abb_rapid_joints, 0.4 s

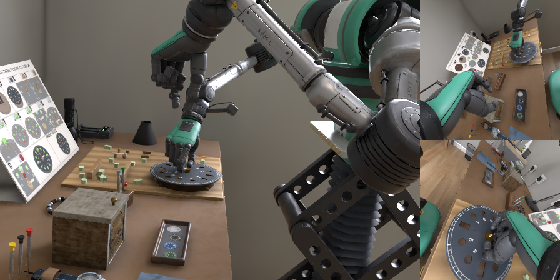R joints 58 62 -84 114 77 -37 -23, 384 -118 815, 1 1 -100, 34 94 2, 17, tips 17 25 106, 17 69 107, 7 44 74, -10 41 63, -21 39 59. L joints 26 57 -1 125 86 -90 -15, 401 231 1063, 0 0 -100, -57 82 0, 13, tips 15 -27 125, 15 -67 126, 7 -44 74, -10 -40 66, -22 -39 60. Torso joints 291. Base. Camera 386 1011 1206, -5 -97 -26, -99 3 10
T_ROB_R: MoveAbsJ [57.7,62.0,-84.3,114.5,77.0,-37.0,-23.2], vmax, fine, tool0;
T_ROB_R: g_MoveTo 16.7;
T_ROB_R: Set_thumb [17.2,24.9,106.5];
T_ROB_R: Set_index [17.4,69.4,107.5];
T_ROB_R: Set_middle [6.7,43.8,73.8];
T_ROB_R: Set_ring [-9.9,40.8,63.4];
T_ROB_R: Set_little [-21.3,39.1,59.1];
T_ROB_L: MoveAbsJ [26.0,57.0,-1.1,124.8,85.8,-89.8,-15.1], vmax, fine, tool0;
T_ROB_L: g_MoveTo 13.3;
T_ROB_L: Set_thumb [15.1,-26.9,124.5];
T_ROB_L: Set_index [15.2,-66.9,125.7];
T_ROB_L: Set_middle [6.6,-43.5,74.0];
T_ROB_L: Set_ring [-10.0,-40.2,66.0];
T_ROB_L: Set_little [-21.5,-38.9,59.6];
Set_torso [291.1];
Set_base [0.0,0.0,0.0];

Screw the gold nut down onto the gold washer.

T_ROB_R: MoveAbsJ [57.5,62.0,-84.4,114.3,77.0,-36.8,-23.5], vmax, fine, tool0;
T_ROB_R: g_MoveTo 16.9;
T_ROB_R: Set_thumb [17.3,24.9,106.5];
T_ROB_R: Set_index [17.4,69.5,107.4];
T_ROB_R: Set_middle [6.7,43.8,73.9];
T_ROB_R: Set_ring [-9.9,39.7,65.6];
T_ROB_R: Set_little [-21.3,39.1,59.6];
T_ROB_L: g_MoveTo 12.8;
T_ROB_L: Set_thumb [15.6,-26.2,124.5];
T_ROB_L: Set_index [15.0,-66.7,125.7];
T_ROB_L: Set_middle [6.6,-43.7,74.1];
T_ROB_L: Set_ring [-10.1,-39.4,66.0];
T_ROB_L: Set_little [-20.8,-39.0,59.4];
